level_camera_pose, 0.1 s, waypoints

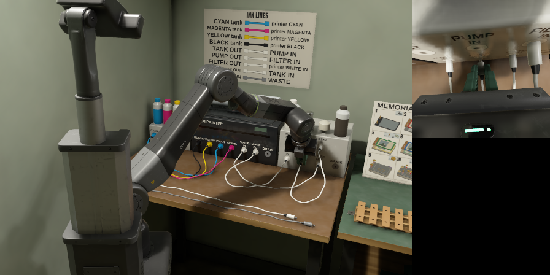R 370 680 1459, 19 87 45, 92 0 -40, 11. Camera 737, 0 37 93, 100 0 0
R592670615519587545592500460011

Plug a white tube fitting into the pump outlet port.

R594670617520587546592500461000
